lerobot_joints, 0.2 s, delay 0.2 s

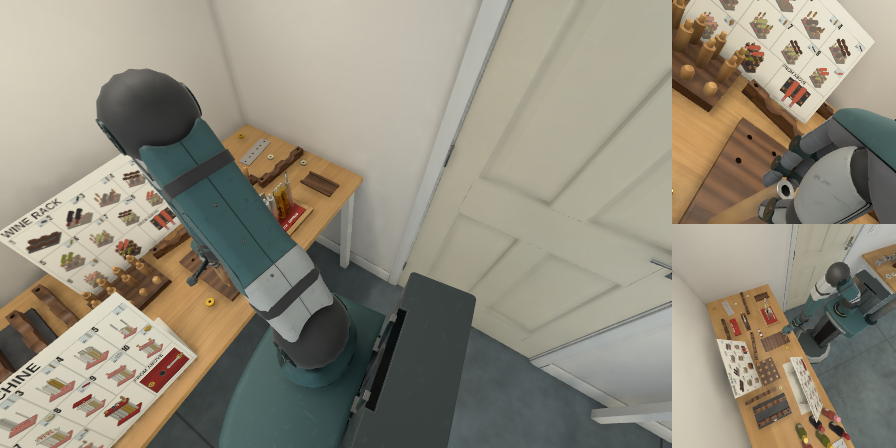R joints 18 36 139 -32 0, 456 -115 178, 0 0 -100, 95 -31 0, 9, tips 15 34 124, 24 57 125, 6 59 125. Torso joints 798. Base. Head -65 55. Camera -30 107 940, 24 -52 -82, -91 -42 0
{"j1.pos": 18.2, "j2.pos": 35.6, "j3.pos": 138.9, "j4.pos": -31.5, "j5.pos": 0.0, "grip.pos": 9, "thumb_x.pos": 15.0, "thumb_y.pos": 34.1, "thumb_z.pos": 124.2, "index_x.pos": 24.2, "index_y.pos": 57.2, "index_z.pos": 125.2, "middle_x.pos": 5.9, "middle_y.pos": 58.8, "middle_z.pos": 125.3, "t1.pos": 798.4, "forward.pos": 0.0, "left.pos": 0.0, "turn_left.pos": 0.0, "pan.pos": -65.4, "tilt.pos": 54.8}

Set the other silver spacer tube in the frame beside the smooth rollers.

{"j1.pos": 18.2, "j2.pos": 33.1, "j3.pos": 139.5, "j4.pos": -29.5, "j5.pos": -0.1, "grip.pos": 0, "thumb_x.pos": 17.0, "thumb_y.pos": 47.0, "thumb_z.pos": 120.2, "index_x.pos": 22.5, "index_y.pos": 50.8, "index_z.pos": 123.3, "middle_x.pos": 5.8, "middle_y.pos": 52.8, "middle_z.pos": 122.3, "t1.pos": 798.4, "forward.pos": 0.0, "left.pos": 0.0, "turn_left.pos": 0.0, "pan.pos": -65.3, "tilt.pos": 54.8}
